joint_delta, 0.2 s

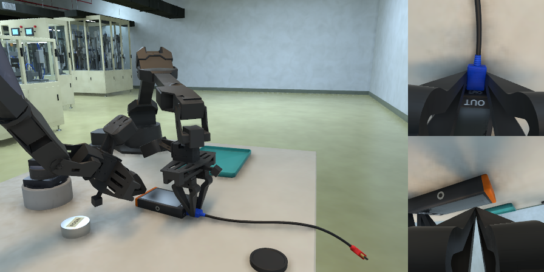R joints 76 17 126 39 -24 -18, 225 -8 46, 43 72 -55, -81 58 12, 0. L joints 61 49 52 0 77 -138, 336 -23 15, 2 -2 -100, -32 -95 1, 19. Camera 450 -603 309, -15 96 -24, 99 15 -1

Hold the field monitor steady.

R513506500512489452500 L500500500500500500495
